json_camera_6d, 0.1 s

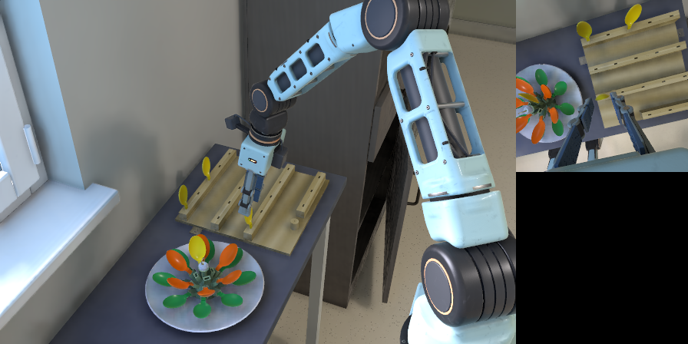R -16 60 1310, -16 72 67, 40 -58 71, 40. Base. Camera 968, 0 -78 -62
{"arm": {"position": [-0.016, 0.060, 1.310], "rotation": [-0.904, -0.381, 0.193, 0.396, -0.577, 0.714], "gripper": 0.040}, "base": [0.000, 0.000, 0.000]}

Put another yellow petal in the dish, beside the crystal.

{"arm": {"position": [-0.018, 0.066, 1.315], "rotation": [-0.904, -0.381, 0.194, 0.397, -0.577, 0.714], "gripper": 0.040}, "base": [0.000, 0.000, 0.000]}
